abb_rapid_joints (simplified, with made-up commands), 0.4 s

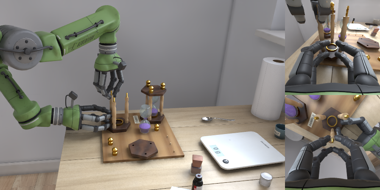R joints -42 9 51 43 133 130 -39, 448 133 125, 0 0 -100, -83 -56 0, 6, tips 18 -11 146, 18 12 146, -18 5 145, -18 -5 145. L joints -51 -29 15 81 68 66 4, 437 85 49, 98 11 -17, 11 -99 1, 13, tips 18 15 146, 18 -15 146, -18 -15 147, -18 14 147. Torso joints 725. Base. Camera 414 -733 506, 16 90 -41, 99 -16 4
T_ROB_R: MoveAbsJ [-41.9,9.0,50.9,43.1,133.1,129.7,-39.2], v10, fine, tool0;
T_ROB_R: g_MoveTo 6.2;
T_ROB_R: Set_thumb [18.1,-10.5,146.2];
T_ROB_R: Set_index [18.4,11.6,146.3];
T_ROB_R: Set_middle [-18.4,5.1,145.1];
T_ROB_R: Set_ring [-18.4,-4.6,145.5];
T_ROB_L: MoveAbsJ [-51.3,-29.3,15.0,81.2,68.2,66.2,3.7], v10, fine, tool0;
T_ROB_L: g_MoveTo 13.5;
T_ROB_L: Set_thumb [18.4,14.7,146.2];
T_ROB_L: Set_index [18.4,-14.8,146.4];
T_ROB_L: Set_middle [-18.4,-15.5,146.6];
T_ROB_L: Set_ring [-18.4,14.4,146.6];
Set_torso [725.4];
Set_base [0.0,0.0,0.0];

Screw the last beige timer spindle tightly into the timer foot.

T_ROB_R: MoveAbsJ [-41.0,14.8,42.0,47.4,131.9,131.8,2.0], v100, fine, tool0;
T_ROB_R: g_MoveTo 0.0;
T_ROB_R: Set_thumb [18.2,12.0,134.2];
T_ROB_R: Set_index [18.4,-21.4,127.3];
T_ROB_R: Set_middle [-18.4,-24.4,126.4];
T_ROB_R: Set_ring [-18.4,24.8,126.0];
T_ROB_L: MoveAbsJ [-50.9,-29.1,14.6,80.6,68.8,65.5,4.3], v30, fine, tool0;
T_ROB_L: g_MoveTo 14.0;
T_ROB_L: Set_index [18.4,-15.4,147.1];
T_ROB_L: Set_middle [-18.4,-17.6,147.7];
T_ROB_L: Set_ring [-18.4,15.8,146.6];
